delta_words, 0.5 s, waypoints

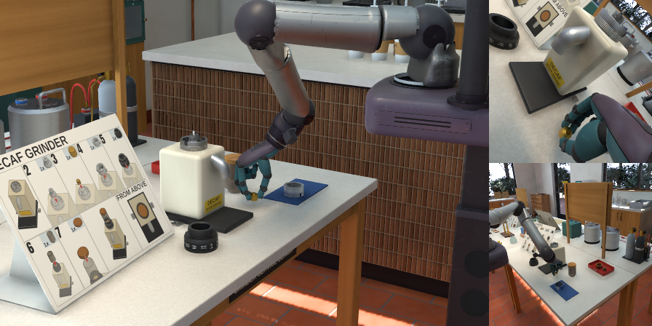R 24 640 1786, 1 100 0, -100 1 -1, 12, tips 15 28 124, 24 55 126, 6 54 125, -10 40 64, -21 39 57. Base. Camera 675, 0 30 95, 100 -1 0

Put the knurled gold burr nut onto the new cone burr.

R left 1 up 72 away 1 ccw 53 close 12t501515496i498490496m500492497r500500494l500501495 B500500500
